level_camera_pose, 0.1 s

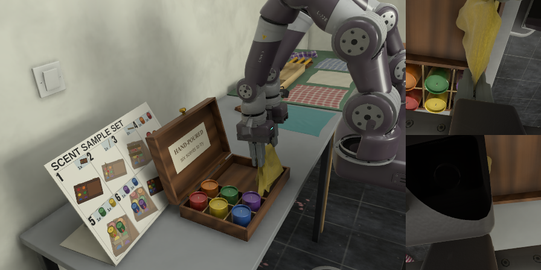R 188 502 928, 9 99 -7, -85 11 51, 3. L 130 511 833, 10 99 -5, 85 -11 -51, 7. Base. Camera 650, -3 45 89, 100 6 0
R547625482509599493415511551003 L533628458510599495585489449007 B500500500

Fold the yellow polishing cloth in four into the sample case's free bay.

R551619480514598491415517551005 L537621456515599492585483449008
